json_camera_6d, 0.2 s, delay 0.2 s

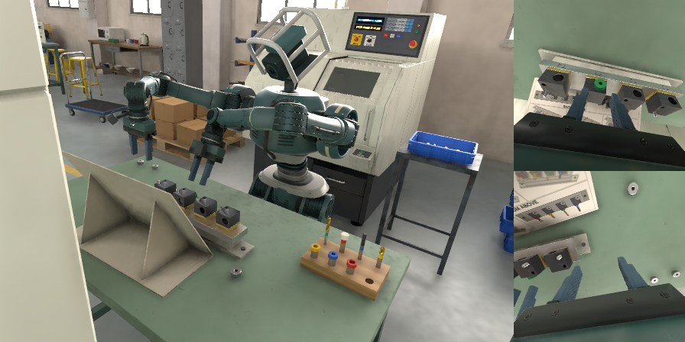R -389 -59 1170, -6 91 41, -81 -29 50, 66. L -191 27 1119, -32 95 0, 81 28 -52, 40. Base. Camera 631, 6 -91 -41
{"right": {"position": [-0.389, -0.059, 1.170], "rotation": [-0.577, 0.306, -0.758, -0.814, -0.287, 0.504], "gripper": 0.066}, "left": {"position": [-0.191, 0.027, 1.119], "rotation": [0.493, 0.168, 0.854, 0.807, 0.278, -0.521], "gripper": 0.040}, "base": [0.000, 0.000, 0.000]}

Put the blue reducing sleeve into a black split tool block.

{"right": {"position": [-0.389, -0.058, 1.170], "rotation": [-0.577, 0.306, -0.757, -0.814, -0.287, 0.504], "gripper": 0.066}, "left": {"position": [-0.193, -0.013, 1.095], "rotation": [0.545, -0.012, 0.838, 0.806, 0.282, -0.520], "gripper": 0.040}, "base": [0.000, 0.000, 0.000]}
